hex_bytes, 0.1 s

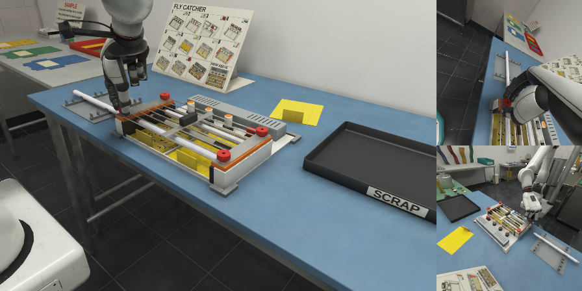R -237 295 700, 1 100 0, -45 1 89, 19, tips 20 47 176, 33 87 177, 10 88 177, -14 61 79, -31 60 72. Base. Camera 380, 1 50 86, 100 -1 0

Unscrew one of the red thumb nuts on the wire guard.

7F87FE8037FA7FE5FCF90800800800800800800800800800800800800800800800800800800
